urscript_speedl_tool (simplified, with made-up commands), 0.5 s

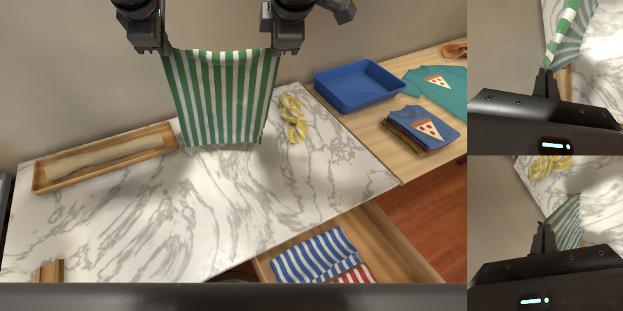R 92 241 456, 1 85 53, 0 53 -85, 2. L -147 240 459, 1 85 53, 0 53 -85, 2. Base. Head 0 54. Camera 1463, 0 81 58, 100 0 0

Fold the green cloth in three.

right: speedl(in_tool([0.000, -0.009, -0.002, 0.01, 0.00, 0.00]), a=5)
right: rq_move(255)
left: speedl(in_tool([0.000, -0.009, 0.000, 0.01, 0.00, 0.00]), a=5)
left: rq_move(255)
set_base([0.000, 0.000, 0.000])
set_head([0.00, 0.00])
